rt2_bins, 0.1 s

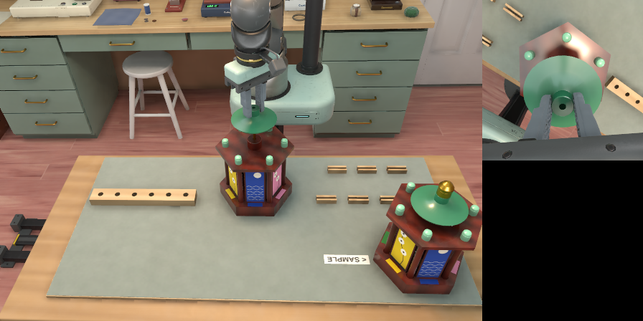R 430 -22 280, 0 0 -100, 64 -77 0, 25. Camera 1188 8 820, -74 -6 -67, -5 100 -4

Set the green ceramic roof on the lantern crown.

0 128 128 126 128 128 128 255
